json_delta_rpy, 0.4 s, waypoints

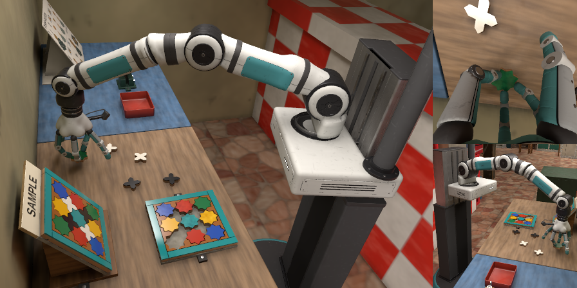R 779 -82 56, 0 0 -100, 44 90 0, 35, tips 0 -24 145, 92 -30 144, 16 20 146, -17 21 146, -92 -30 144. Base. Camera 463 877 814, -11 -80 -58, -99 6 10

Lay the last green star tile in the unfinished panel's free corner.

{"arm": {"position": {"x": -68.4, "y": 68.3, "z": 16.0}, "rotation": {"roll": 0.1, "pitch": 0.1, "yaw": -5.3}, "grip": 0.12, "thumb": {"thumb_x": 0.0, "thumb_y": 3.4, "thumb_z": -1.7}, "index": {"index_x": -1.3, "index_y": 0.5, "index_z": 0.6}, "middle": {"middle_x": -3.2, "middle_y": -1.9, "middle_z": -1.2}, "ring": {"ring_x": 4.0, "ring_y": -3.2, "ring_z": -2.2}, "little": {"little_x": 2.1, "little_y": 0.8, "little_z": 0.8}}}
